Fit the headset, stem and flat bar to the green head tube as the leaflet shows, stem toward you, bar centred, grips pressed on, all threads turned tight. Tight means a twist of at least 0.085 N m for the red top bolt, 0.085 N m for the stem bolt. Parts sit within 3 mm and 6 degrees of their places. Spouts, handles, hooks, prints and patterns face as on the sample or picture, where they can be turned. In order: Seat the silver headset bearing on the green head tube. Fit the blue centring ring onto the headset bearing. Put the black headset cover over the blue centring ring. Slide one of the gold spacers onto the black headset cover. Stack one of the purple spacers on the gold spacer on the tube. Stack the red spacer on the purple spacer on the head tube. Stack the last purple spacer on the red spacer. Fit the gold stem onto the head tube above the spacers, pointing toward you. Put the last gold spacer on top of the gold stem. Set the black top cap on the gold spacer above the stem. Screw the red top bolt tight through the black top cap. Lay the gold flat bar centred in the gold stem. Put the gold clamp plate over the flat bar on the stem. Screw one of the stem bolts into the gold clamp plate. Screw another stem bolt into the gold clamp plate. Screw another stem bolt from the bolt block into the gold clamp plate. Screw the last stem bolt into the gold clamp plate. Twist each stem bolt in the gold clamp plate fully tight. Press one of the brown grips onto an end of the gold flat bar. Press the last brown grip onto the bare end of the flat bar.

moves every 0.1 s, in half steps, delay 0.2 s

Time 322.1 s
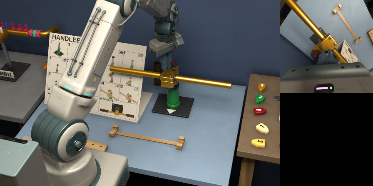C539 R509716552500600501408500460009e478608485

R497502497500622500500
R497502497500622500500
R497502497498624501500
R497502497499624503500
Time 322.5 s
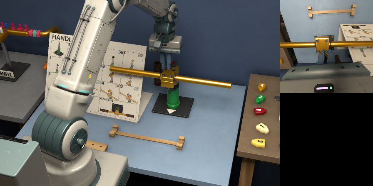C539 R509716552500600501410500544009e471608489

R497502499501624502500
R497502499500624500500
R497502499498624501500
R497502499498624501500
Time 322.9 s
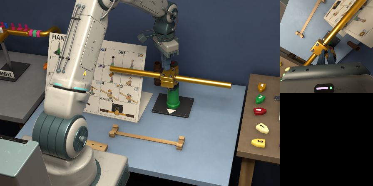C539 R509716552500600501476499597009e464609493

R497500499501624502500
R498500501500622500500
R498500501500622500500
R500500500500622500500
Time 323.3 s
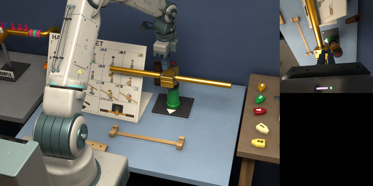C539 R509716552500600500559500580009e457611497

R500500500500622500500
R500498500500622500500
R500494500500622500500
R502492499500622500500
